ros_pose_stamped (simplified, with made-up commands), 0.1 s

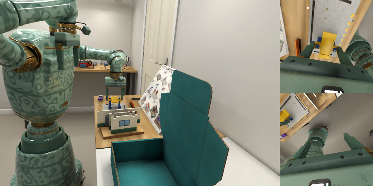R 340 -268 296, 0 0 -100, 0 -100 0, 110. L 461 -1 79, -1 0 -100, -93 -36 1, 73. Base. Camera 698 -942 410, -10 95 -29, 99 12 6
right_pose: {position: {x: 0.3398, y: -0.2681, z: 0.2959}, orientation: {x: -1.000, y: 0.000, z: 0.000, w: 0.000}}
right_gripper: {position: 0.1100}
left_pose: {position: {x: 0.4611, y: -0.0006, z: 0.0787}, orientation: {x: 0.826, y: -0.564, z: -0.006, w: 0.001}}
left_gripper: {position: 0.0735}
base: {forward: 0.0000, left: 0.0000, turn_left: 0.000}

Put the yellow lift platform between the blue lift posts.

right_pose: {position: {x: 0.3398, y: -0.2682, z: 0.2958}, orientation: {x: -1.000, y: 0.000, z: 0.000, w: 0.000}}
left_pose: {position: {x: 0.4616, y: -0.0007, z: 0.0732}, orientation: {x: 0.826, y: -0.564, z: -0.006, w: 0.001}}
left_gripper: {position: 0.0675}
